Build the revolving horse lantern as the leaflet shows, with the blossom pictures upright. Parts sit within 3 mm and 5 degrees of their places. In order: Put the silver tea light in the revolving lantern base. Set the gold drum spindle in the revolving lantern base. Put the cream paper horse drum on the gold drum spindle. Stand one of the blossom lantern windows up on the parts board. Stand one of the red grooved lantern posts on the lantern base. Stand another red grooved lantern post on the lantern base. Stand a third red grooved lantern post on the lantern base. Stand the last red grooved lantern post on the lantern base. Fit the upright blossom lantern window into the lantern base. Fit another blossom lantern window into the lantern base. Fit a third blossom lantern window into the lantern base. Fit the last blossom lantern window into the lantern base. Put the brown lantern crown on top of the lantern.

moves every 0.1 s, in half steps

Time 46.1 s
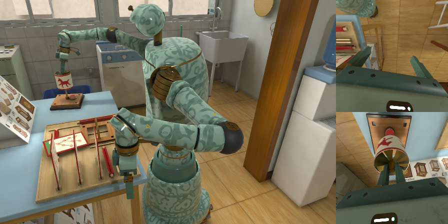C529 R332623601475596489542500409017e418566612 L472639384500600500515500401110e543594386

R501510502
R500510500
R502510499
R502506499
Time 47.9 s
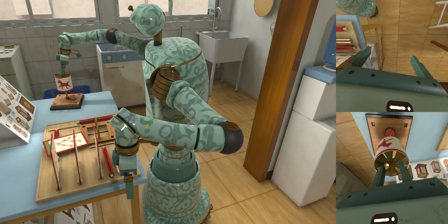C529 R332626601475596489542500409038e418568613 L472639384500600500515500401110e543594386

hold
hold
R504472492497500499500
R510444478495500497500
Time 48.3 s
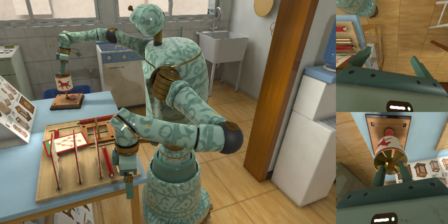C529 R332622600475596487542499409038e418567613 L472639384500600500515500401110e543594386

R521430447487498494500
R530436417477498488500
R539458397472498484500
R542486388469498483500
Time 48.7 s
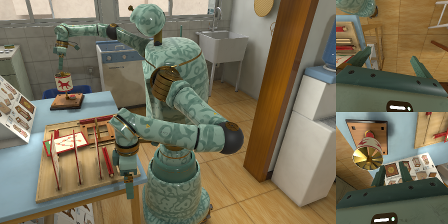C529 R339612583484595472542481411038e419561612 L472639384500600500515500401110e543594386

R545510385467498483500
R543528385467498483500
R544538387467498483500
R543542390467498483500
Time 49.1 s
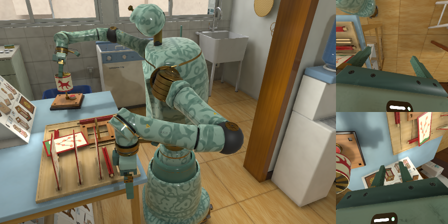C529 R348618559496588452540457419038e418566613 L472639384500600500515500401110e543594386

R543542392467498483500
R543544392469498483500
R541548392470498484500
R540550395470498484500
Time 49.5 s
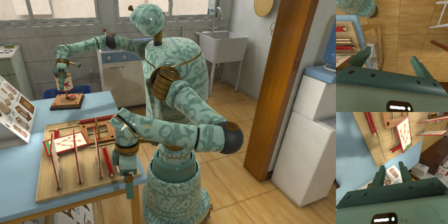C529 R357627537507575435534437431038e416575611 L472639384500600500515500401110e543594386

R541552397470498484500
R539552397470498484500
R539554397470498484500
R537554400470498486500
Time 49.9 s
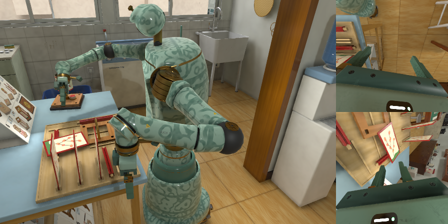C529 R365638515516559421527420446038e412587605 L472639384500600500515500401110e543594386

R538556402470498486500
R537556404472498486500
R532552416477498486500
R527546433480500490500
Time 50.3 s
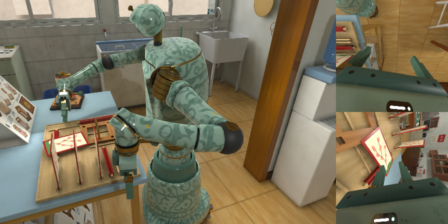C529 R372648497523542412519410462038e411602594 L472639384500600500515500401110e543594386

R516544459487500494500
R507540483
R504524492
R504510492498502501500
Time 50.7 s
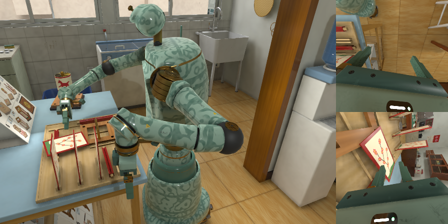C529 R374655493524538411517408466038e411609589 L472639384500600500515500401110e543594386

hold
R501502497
hold
hold
